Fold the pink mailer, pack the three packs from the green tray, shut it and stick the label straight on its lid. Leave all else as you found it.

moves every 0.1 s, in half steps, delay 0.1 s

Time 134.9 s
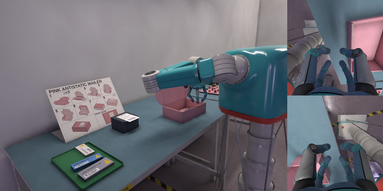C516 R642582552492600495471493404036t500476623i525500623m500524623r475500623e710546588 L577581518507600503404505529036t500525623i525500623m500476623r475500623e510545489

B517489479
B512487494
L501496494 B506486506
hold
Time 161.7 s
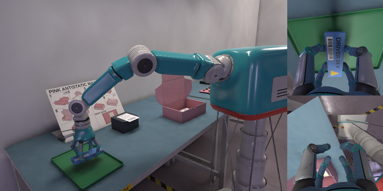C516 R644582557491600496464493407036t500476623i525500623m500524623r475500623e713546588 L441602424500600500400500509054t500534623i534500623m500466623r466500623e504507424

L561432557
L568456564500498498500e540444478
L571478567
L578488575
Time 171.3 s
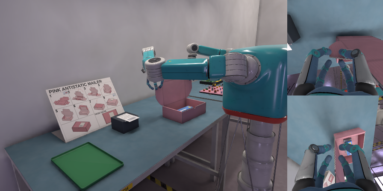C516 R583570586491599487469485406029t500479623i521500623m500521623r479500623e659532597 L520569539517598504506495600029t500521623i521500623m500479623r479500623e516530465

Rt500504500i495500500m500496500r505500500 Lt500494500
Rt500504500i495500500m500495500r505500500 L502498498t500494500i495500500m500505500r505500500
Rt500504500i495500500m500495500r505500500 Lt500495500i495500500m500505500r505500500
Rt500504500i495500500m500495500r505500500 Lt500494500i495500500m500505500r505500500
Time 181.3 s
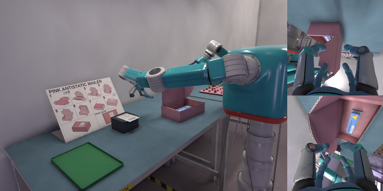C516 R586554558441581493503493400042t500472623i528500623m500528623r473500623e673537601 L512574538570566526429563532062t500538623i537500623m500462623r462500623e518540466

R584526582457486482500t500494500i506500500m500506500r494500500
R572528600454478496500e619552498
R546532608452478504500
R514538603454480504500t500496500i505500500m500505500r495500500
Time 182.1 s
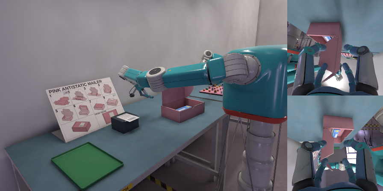C516 R592569590456567440521443421061t500463623i537500623m500537623r463500623e679551599 L512574538570566526429563532062t500538623i537500623m500462623r462500623e518540466

R448530523492496492500
R479510510
hold
R502496498
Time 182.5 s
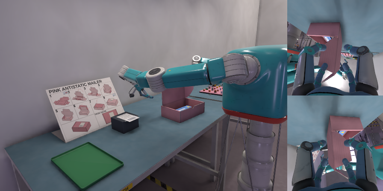C516 R583575594462566435521438425061t500463623i538500623m500537623r462500623e668550597 L512574538570566526429563532062t500538623i537500623m500462623r462500623e518540466

hold
R498498489502502500500 L516498503502502502500
R495496474503504503500 L539494511503504503500
R494494464 L547494508504504501500
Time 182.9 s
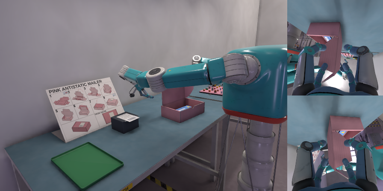C516 R582575593461566436520439424061t500463623i538500623m500537623r462500623e670551597 L515574539570567526429562533062t500538623i537500623m500462623r462500623e518542464

R492496461 L547494502
R492498463 L541496499
R491496465502502502500 L536496502502500500500
R490496469 L532498503504500501500m500499501
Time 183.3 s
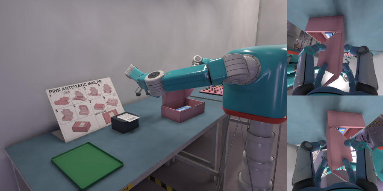C516 R581575585459566437520439423061t500463623i538500623m500537623r462500623e671554597 L524574540570566526429561535061t500538623i537500623m500464622r462500623e516545459

R491498474503500503500m500502501 L528498502505500503500m500498501
R503506470510500510500m500503501e524510503 L529506488511500506500
R521516462517500518500m500504501 L533516470520500511500m500496501
R531524460520500523500 L535524461528500514500m500495501e493544421
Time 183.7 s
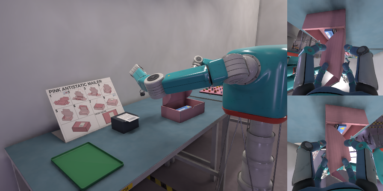C516 R581577578454567442524447419060t500463623i538500623m500536623r462500623e676556597 L531576538567567533426554541060t500538623i537500623m500464623r462500623e515549451

R529530461521500525500m500504501 L533528462530500515500
R526536465521500525500 L530534468530502515500m500495501
R523538468519500525500 L527538471528502514500
R520542474520500523500 L524540475528500514500m500496501r502500500
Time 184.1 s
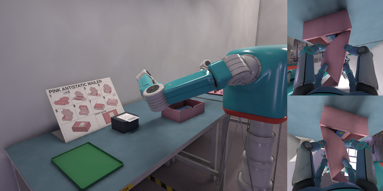C516 R587584571441565452533465412062t500463623i538500623m500538623r462500623e690565595 L536583531559565547421535551062t500538623i537500623m500462623r461500623e515557434

R517544479522500523500t500497500i502500500m500505500r499500500 L521542480528500514500
R529524500515500518500t500493500i507500500m500510500r494500500 L513532487521500509500
R547494527m500510500r493500501 L507512495507500504500r504500500
R554460524505508489500m500509500r495500501 Lr505500500
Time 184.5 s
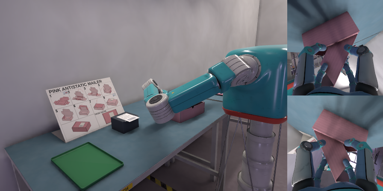C516 R591589570433561459536479409072t500458623i541500623m500543623r458500623e701568592 L539589528555561557419522555063t500538623i537500623m500462624r459500623e518563426

R549434501508518471500i502500500m500500499r499500500 L502500500r506500500
R542416478513526458500 Lm500498500r506500499
R536410467516532448500m500496500 Lr507500499
R513416462517532452500 Lm500499500r508500499
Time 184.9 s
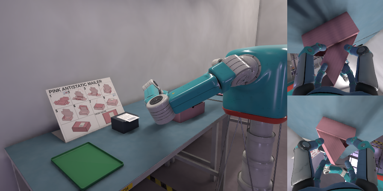C516 R602576570444579473517480404077t500456623i544500623m500546623r456500623e698551600 L539589529555562557419521555063t500538623i537500623m500461623r459500623e518563426

R479426454518526463500
R451440444517518471500 Lr509500499
R433454434513514476500
R424476426513510480500
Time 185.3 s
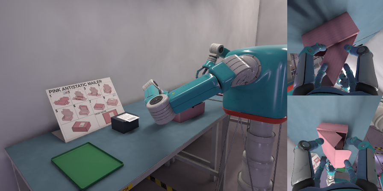C516 R595561558467594495494493400075t500456623i544500623m500544623r456500623e668536600 L539589529555562557419521555063t500538623i537500623m500461623r460500623e518563426

R422498425512506482500 Lm500500501r510500499
R421512423512504484500 Lm500501500
R417518422511504486500 Lr511500499
R427518431511502488500
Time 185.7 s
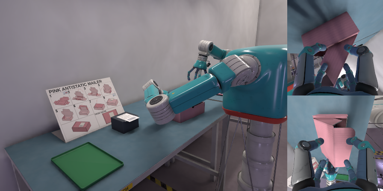C516 R580562543478597504490502400075t500456623i544500623m500544623r456500623e641529586 L539589529555562557419521555063t500538623i537500623m500461624r460500623e518563426

R443514444508502492500 Lr511500498
R467508466
R487502487 Lr512500498
R498498498500500500500
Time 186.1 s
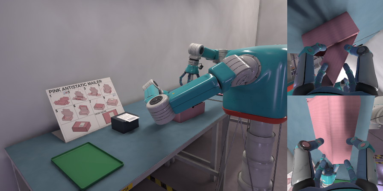C516 R569566534483598509489507401075t500456623i544500623m500544623r456500623e631528577 L539589529555561557419521555062t500538623i537500623m500462623r461500623e518563426

hold
L500500498
Lr512500498
hold
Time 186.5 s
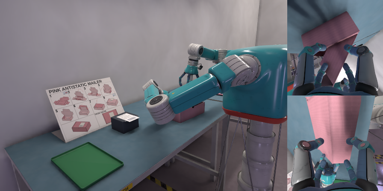C516 R569566534484598509489508401075t500456623i544500623m500544623r456500623e631528576 L539589529555562557419521555062t500538623i537500623m500462623r461500623e518563426

R502512500
R502534502500498500500 Lt500502500i502500500m500499500r510500498
R501538504 L481494484t500507500i507500500m500492500r504500499
R502524502 L457484464m500491500r503500499
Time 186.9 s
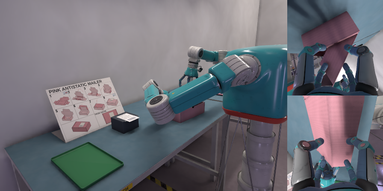C516 R569572534484598509490507401075t500456623i544500623m500544623r456500623e632531577 L538589528555562556419521555065t500540623i539500623m500461623r463500623e518562425

R500508500 L446478476489490506500m500491499r501500499
L446476511474476515500m500497500r495500500
L445478545460464522500m500501500r492500501
L439482564451456526500
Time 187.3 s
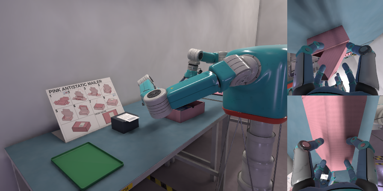C516 R569573534484598509490507401075t500456623i544500623m500544623r456500623e632532577 L525585529539576552410521537077t500544623i544500623m500454623r461500623e513552429

L451494583454464523500r495500500
L469504604459482518500
L498516610466494513500
Ri500500501 L525522610471496512500r499500500
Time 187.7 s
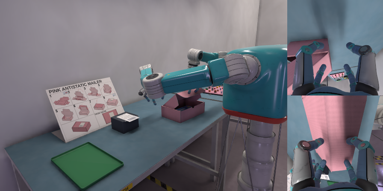C516 R569573535484598509490507401075t500456623i544500623m500544623r456500623e632532577 L518587549521593531403517515076t500544623i544500623m500456623r456500623e517543461

L554532598476498509500
L576538582478498507500
L578540566482500506500
L566536553489500506500
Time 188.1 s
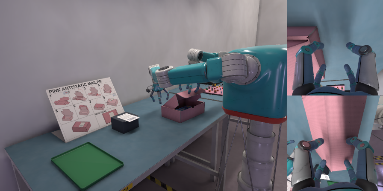C516 R569573535484598509490507401075t500456623i544500624m500544623r456500623e632532577 L532595568515598514402514511076t500544623i544500623m500456623r456500623e535541488

L545528526493500505500
Ri501500500 L527516500
R500508498 L513508487
R500518498 L506500489
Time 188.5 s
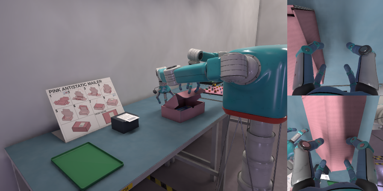C516 R569574534484598509490507401075t500456623i544500624m500544623r456500623e632532577 L539600570513599510401512511076t500544623i544500623m500456623r456500623e540542492

R502522498507500506500 L503496495
R502522500517500514500i501500499
R500520500521500517500
R497518503521500517500
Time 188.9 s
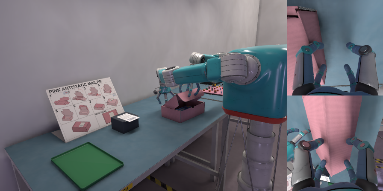C516 R569578535476595518489516402075t500456623i544500623m500544623r456500623e632534577 L539600569513599511401512511076t500544623i544500623m500456623r456500623e539543491

R494516507515500514500
R494518509510500508500i501500501
R494520509507500506500
R494524509505500505500
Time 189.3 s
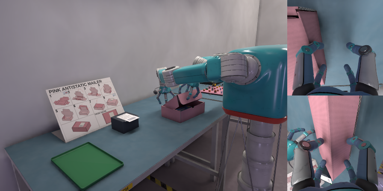C516 R567582536470591527488524404075t500456623i546500623m500544623r456500623e632535577 L539600569513599511401512511076t500544623i544500623m500456623r456500623e539543491

R497526505508500508500
R502530498516500512500i498500501
R508532493521500517500t500500501i497500501
R508530492523500517500
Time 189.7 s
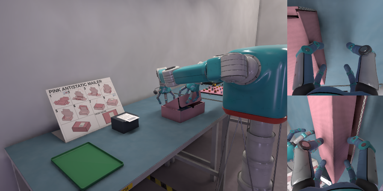C516 R567589536462585536485533407076t500455623i547500623m500544623r456500623e631538575 L539600569513599511401512511076t500544623i544500623m500456623r456500623e539543491

R508524492499500496500t500501501i496500500 Li501500500
R506516493465502466500i496500500
R505514497449504454500t500502500i497500500m500497500r503500500
R503516497451502461500t500506499i492500499m500491499r509500499
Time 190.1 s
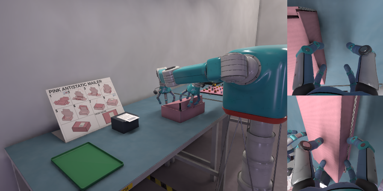C516 R569594534482597517489516402074t500456624i544500624m500543623r457500623e632541575 L539600569513599511401512511076t500544623i544500623m500456623r456500623e539543491

R503518495461500471500t500501500i500500499m500500499r500500501
R505518495472500479500i501500500m500502500r498500500
R503518497484500488500m500505500
R503516497t500501500
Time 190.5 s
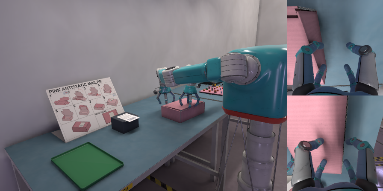C516 R570597533494600502490501401074t500455623i543500623m500543623r457500623e632545574 L539600569513599511401512511076t500544623i544500623m500456623r456500623e539543491

R503510497m500501500r499500500
hold
Rt500501500
hold
R502502498496500499500
R502498498t500502500 L500476500
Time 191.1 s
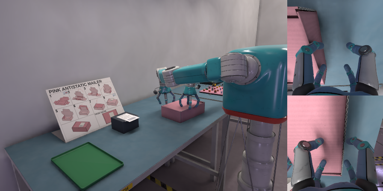C516 R570598533494600502490502400076t500455623i544500623m500544623r456500623e632546574 L539600569513599511401512511076t500544623i544500623m500456623r456500623e539543491

R502492498 L500448502
R503484497 L499434504
R500478498t500502500i498500500m500498500r502500500 L498438502t500498500i498500500m500502500r502500500
R504478509t500510500i490500500m500490500r510500500 L490454500503500503500t500490500i490500500m500510500r510500500
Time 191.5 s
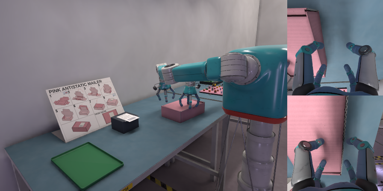C516 R570596533495600501490500400074t500457623i544500623m500544623r456500623e632545575 L538590570513599511401512511076t500544623i544500623m500456623r456500623e537536492

R513478525499502504500t500512500i488500500m500488500r512500500 L480476498505500505500t500488500i488500500m500512500r512500500
R523478552499506506500t500512500i488500500m500488500r512500500 L462486494510502510500t500488500i488500500m500512500r512500500
R534478579498508510500t500505499i492500498m500493499r507500498 L446490486517504516500t500488500i488500500m500512500r512500500
R545478602497510512500t500501500i498500500m500499500r501500500 L429492478520504521500t500496499i495500499m500505499r504500499
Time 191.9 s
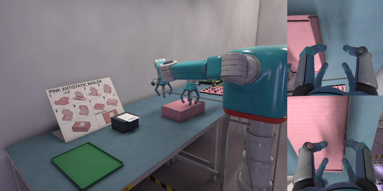C516 R574592544490600500486499401049t500470623i531500623m500532623r469500623e641544584 L530585569506598519401503513048t500530624i531500623m500469623r469500623e532535486

R553478620497512514500t500504499i494500498m500495499r506500499 L417494476523504526500t500498500i499500500m500501500r501500500
R561478634497512516500t500513496i482500494m500482494r518500494 L411494474527506528500t500498500i498500500m500502500r501500500e450516428
R564480639497512516500t500500501i499500500m500500501r500500501 L406496469528506529500t500491498i489500497m500511497r511500497
R561480640497514516500t500497502i504500502m500503502r497500502 L405496469530506529500t500497500i496500500m500504500r504500500
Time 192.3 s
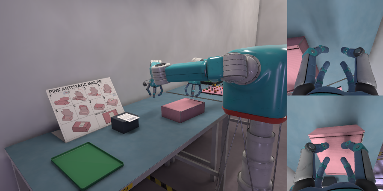C516 R584588569480598499479494402033t500477621i522500620m500523620r478500620e666543598 L513584565489593535403483515042t500527623i528500623m500472623r471500623e521538471

R560480638496514518500t500494502r492500503 L406496471528506529500t500497499i496500499m500505499r504500499
R559482632499514516500m500503501 L414496473527504526500t500502501i502500502m500498502r499500502
R554484618499512514500 L422496475525504526500i501500501m500499501r499500501
R542486595497510512500 L433498477520504521500
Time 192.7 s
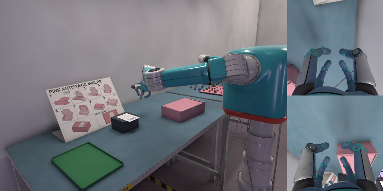C516 R598584602467594499469488406044t500471623i529500623m500529623r471500623e688541603 L490583559471578556410458512035t500524623i524500623m500476623r476500623e515541457

R533488575498508508500 L449498483515502516500
R521492546501504504500 L471496492510502510500
R509494516 L491498496
L498496498
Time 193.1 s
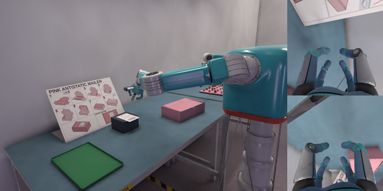C516 R602583613463593499466486407045t500471623i529500623m500529623r471500623e694540603 L482583557466571562414450510035t500524623i525500623m500476623r475500623e513542452

R500498498500500500500
hold
B496500506
B486500520
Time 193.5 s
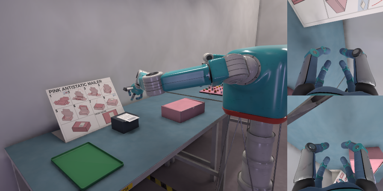C516 R602583613464593499467486407045t500471623i529500623m500529623r471500623e694540603 L482583556466571562414450510035t500524623i525500623m500476623r475500623e514542451

R501494494 L503494495 B475499538
L504492491 B466500552
B460501562
R500498500 L502498498500498500500 B458502570
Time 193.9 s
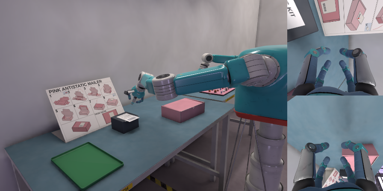C516 R597583597464593495478486403045t500471623i529500623m500529623r471500623e689540599 L485583527459571558413450500035t500524623i525500623m500476623r475500623e528542427

R498498498 B460503572
B466505570
B477506561
B489507546
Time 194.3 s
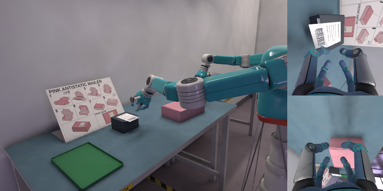C516 R592582580465593491490486401045t500471623i529500623m500529623r471500623e683541594 L490582496451570551414450487035t500524623i525500623m500476623r475500623e546542403

L496502501
R499500504 L499500504
R507498506 L505494507500502500500
R508494500 L506492501
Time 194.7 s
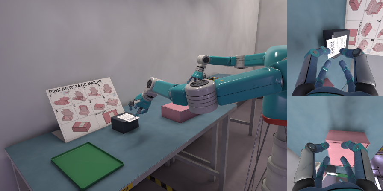C516 R587583577465593489495486401045t500471623i529500623m500529623r471500623e677541594 L489583488449571549415450484035t500524623i525500623m500476623r475500623e549542397

hold
hold
hold
hold
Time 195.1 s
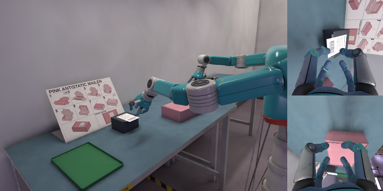C516 R587583576465593489495486401045t500471623i529500623m500529623r471500623e677541594 L489583488449571549415450484035t500524623i525500623m500476623r475500623e549542397

L507522497508500508500 B500500500
L510548500515500516500
L515558497517500518500
L512548503515500516500
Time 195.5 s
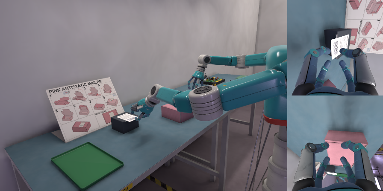C516 R587583576465593489495486401045t500471623i529500623m500529623r471500623e677541594 L491593487442560555420443478035t500524623i525500623m500476623r475500623e552550393

L497538512
L481518520
L476506523
R502498500 L479502520500500502500t500496500i496500500m500504500r504500500
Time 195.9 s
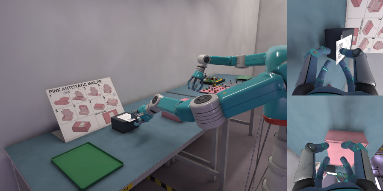C516 R587583576465593489495486401045t500471623i529500623m500529623r471500623e677540594 L486597492441558557422442477035t500524623i524500623m500476623r475500623e553555398

L489498512t500495500i495500500m500505500r505500500
Lt500495500i495500500m500505500
Lt500495500i495500500m500505500r505500500
Lt500495500i495500500m500505500r505500500
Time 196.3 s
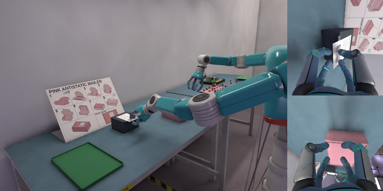C516 R587583576465593489495486401045t500471623i529500623m500529623r471500623e677541594 L486597493441557557422442477025t500519623i520500623m500481623r480500623e553555400

L500496500t500495500i495500500m500505500r505500500
Lt500495500i495500500m500506500r505500500
R502496498 Lt500495500i494500500m500506500r505500500
L502496498t500495500i494500500m500506500r505500500
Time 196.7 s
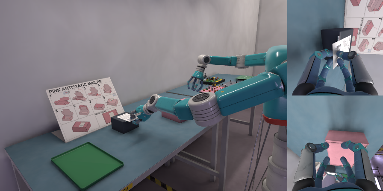C516 R587583576465593489495486401045t500471623i529500623m500529623r471500623e677541594 L485597493441557557422442477013t500512623i514500624m500487624r486500623e553555401

Lt500495500i494500500m500506500r505500500
Lt500495500i494500500m500506500r505500500
Lt500500499i494500499m500507499
Lt500494496i490500494m500510494r509500495
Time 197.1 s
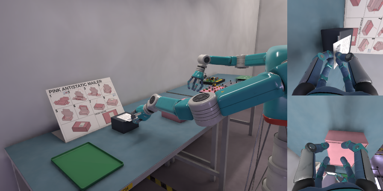C516 R587583576465593489495486401045t500471623i529500623m500529623r471500623e677540594 L486597493441557557422442477005t500509624i510500625m500491625r489500624e553555400

Lt500484489i477500483m500523483r523500484
Lt500476483i467500471m500533470r534500471
Lt500475481i466500468m500534467r535500468
L502504498498500498500i467500469m500533468r534500469
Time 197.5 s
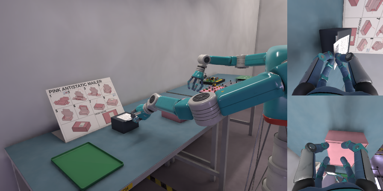C516 R587583576465593489495486401045t500471623i529500623m500529623r471500623e677540594 L485596494440556557423441477000t500506622i506500622m500494622r491500622e553555401

L498494500493500492500i468500470m500533469r533500471
L493478505487500487500
L485458511483498484500
R500496498 L480440514483498484500t500480485i471500475m500530474r529500475
